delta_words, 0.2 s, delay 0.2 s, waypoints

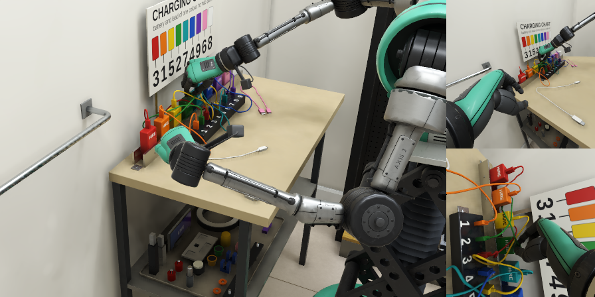R -72 636 1428, -33 83 44, -91 -16 -38, 0, tips 15 37 124, 16 54 125, 7 44 67, -10 40 59, -21 40 53. L -46 582 975, 19 78 59, 54 42 -73, 8, tips 15 -31 125, 15 -64 125, 6 -44 74, -10 -40 66, -21 -39 60. Base. Camera 744, 2 50 87, 100 -4 0

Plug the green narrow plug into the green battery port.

R right 5 up 22 near 5t501513496i502486494m500500497r500501498l500501498 L right 0 close 1t500499500i500501500m500500500r500500499l500500500 B500500500
